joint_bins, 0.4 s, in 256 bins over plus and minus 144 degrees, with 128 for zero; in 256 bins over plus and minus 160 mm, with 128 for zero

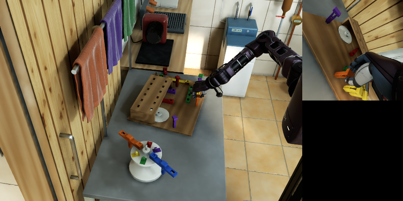R joints 86 79 -121 113 24 -47 60, 440 -389 84, 2 -34 -94, 100 6 0, 17, tips 13 21 105, 20 51 106, 5 51 105, -8 34 56, -18 33 50. Torso joints 750. Base. Camera 507 868 1093, 11 -75 -65, -99 -16 2

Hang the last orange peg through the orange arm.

131 130 130 131 133 125 123 2 128 135 126 127 124 127 127 124 127 128 128 126 129 128 126 128 128 128 128
